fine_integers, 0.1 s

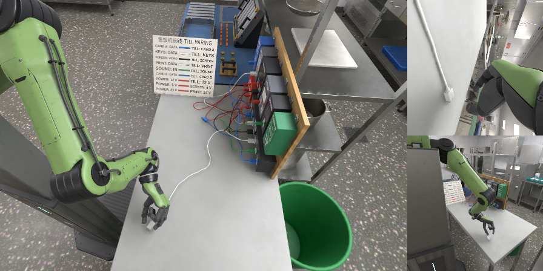R -105 -424 881, -83 12 -55, -15 -99 0, 17, tips 15 24 125, 15 69 125, 6 44 74, -10 40 66. Base. Camera -241 -636 1628, 59 16 -79, 29 -96 2
-10504,-42419,88102,-27005,2090,14535,1733,1455,2429,12457,1547,6940,12532,608,4384,7442,-987,4024,6590,0,0,0

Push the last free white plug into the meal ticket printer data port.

-8203,-42134,86501,-27429,2900,13693,1742,1467,2405,12460,1489,6967,12531,596,4378,7417,-988,4009,6571,23,0,-6
